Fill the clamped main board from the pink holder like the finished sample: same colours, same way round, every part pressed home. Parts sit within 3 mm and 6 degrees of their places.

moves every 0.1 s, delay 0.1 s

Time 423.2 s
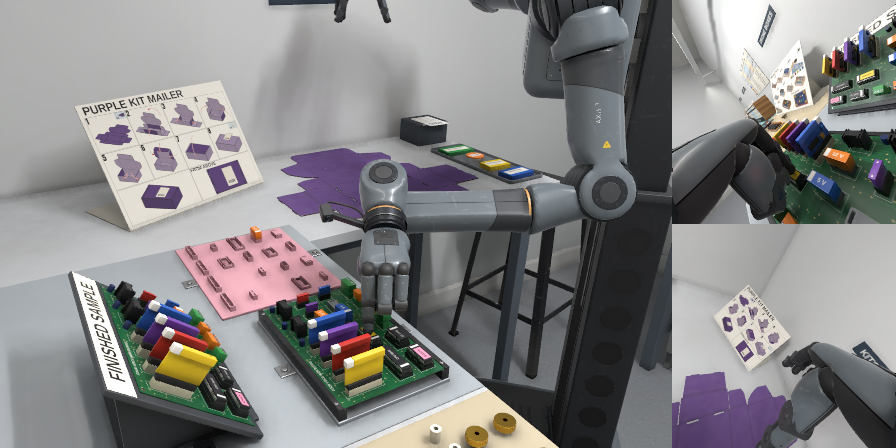C524 R512525615501600500404501528096t517487622i529606623m506607625r482607621e598511661 L508608412496591459500541591000t523456581i524452624m506456575r487460567e599579462

L500492500
L501495500i500500501
L500498500i500498501
Li500498501
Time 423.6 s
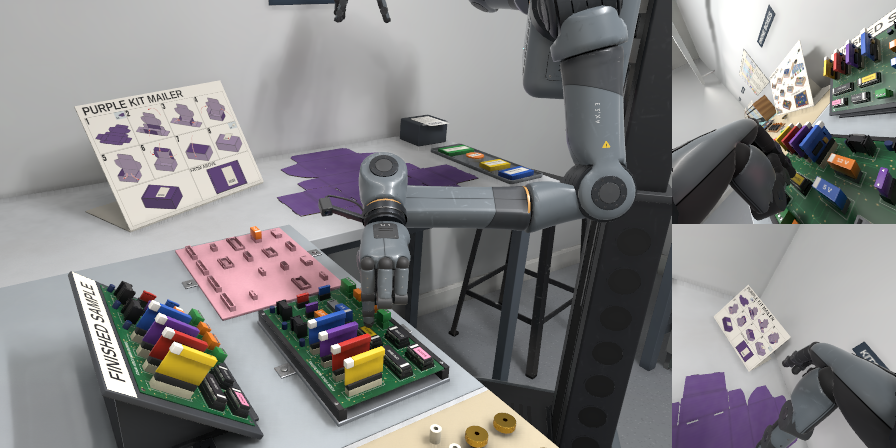C524 R512525615501600500404501528096t517487622i529606623m506607625r482607621e598511661 L508605412497591460500540591000t523456581i523457622m506456575r487460567e599578462

Li500499500
hold
hold
L501503500i500499500
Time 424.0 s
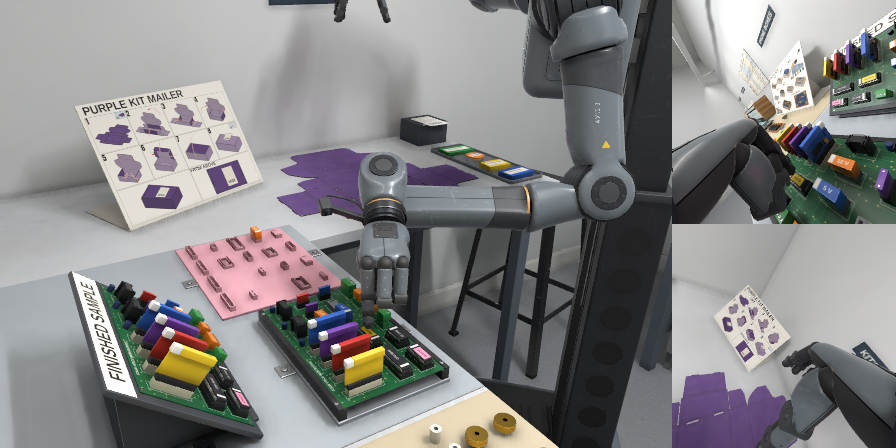C524 R512525615501600500404501528096t517487622i529606623m506607625r482607621e598511661 L508605412497591460500540591000t523457581i523453624m506456575r487460567e599578462

L501506500
L500507500
L500506500
L500505500
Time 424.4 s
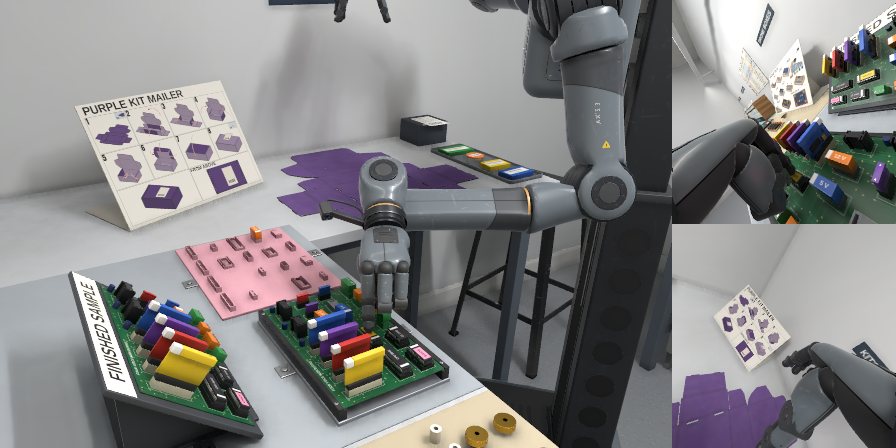C524 R512525615501600500404501528096t517487622i529606623m506607625r482607621e598511661 L508607412497591460500540591000t523457581i523453624m506456575r487460567e599579462

L500505500
L500507501i500498501
L500510500
L500512500
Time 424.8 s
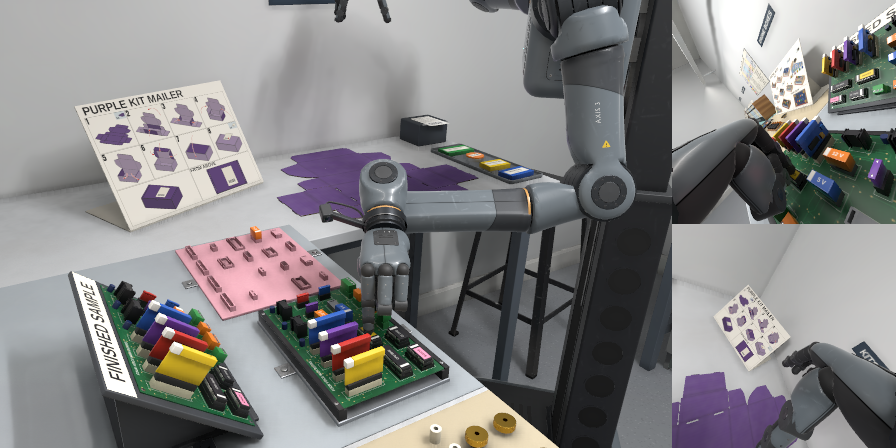C524 R512525615501600500404501528096t517487622i529606623m506607625r482607621e598511661 L508608413496591459500541591000t523457581i524452624m506456575r487460567e599579463

L499514499i500502499
L499517498
L499518498
L499518499i500504499
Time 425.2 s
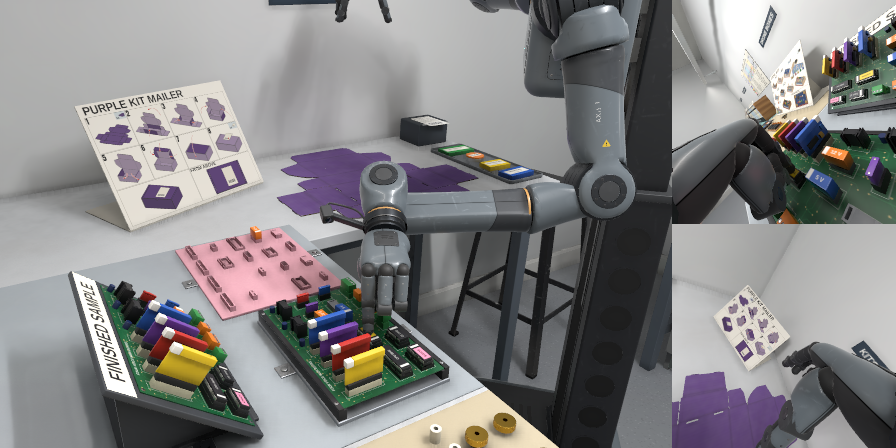C524 R513525616501600500404501528096t517487622i529606623m506607625r482607621e598511661 L508608413495590458499542591000t523456581i524451624m506456575r487460567e599579463

L500518500
L499518500
L499517499
L499511497i499507497
